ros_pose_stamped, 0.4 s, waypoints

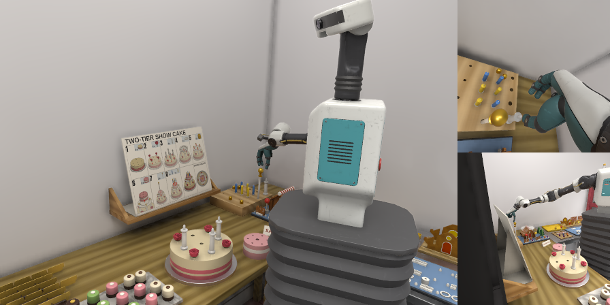R 408 -734 207, 2 -2 -100, 75 -66 3, 40, tips 15 19 124, 24 75 126, 6 74 125, -10 40 66, -21 39 60. Base. Camera -56 892 691, 36 -90 -25, -92 -38 4
pose: {position: {x: 0.4079, y: -0.7338, z: 0.2069}, orientation: {x: 0.911, y: 0.412, z: 0.006, w: 0.014}}
gripper: {position: 0.0403}
thumb: {thumb_x: 0.0147, thumb_y: 0.0191, thumb_z: 0.1243}
index: {index_x: 0.0241, index_y: 0.0746, index_z: 0.1256}
middle: {middle_x: 0.0062, middle_y: 0.0743, middle_z: 0.1251}
ring: {ring_x: -0.0097, ring_y: 0.0399, ring_z: 0.0659}
little: {little_x: -0.0212, little_y: 0.0388, little_z: 0.0596}
base: {forward: 0.0000, left: 0.0000, turn_left: 0.000}

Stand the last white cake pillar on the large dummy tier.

pose: {position: {x: 0.3915, y: -0.7402, z: 0.1507}, orientation: {x: 0.940, y: 0.340, z: 0.005, w: 0.015}}
gripper: {position: 0.0402}
thumb: {thumb_x: 0.0148, thumb_y: 0.0189, thumb_z: 0.1243}
index: {index_x: 0.0241, index_y: 0.0746, index_z: 0.1248}
middle: {middle_x: 0.0061, middle_y: 0.0742, middle_z: 0.1250}
ring: {ring_x: -0.0097, ring_y: 0.0399, ring_z: 0.0654}
little: {little_x: -0.0209, little_y: 0.0388, little_z: 0.0597}
base: {forward: -0.0001, left: 0.0001, turn_left: 0.000}
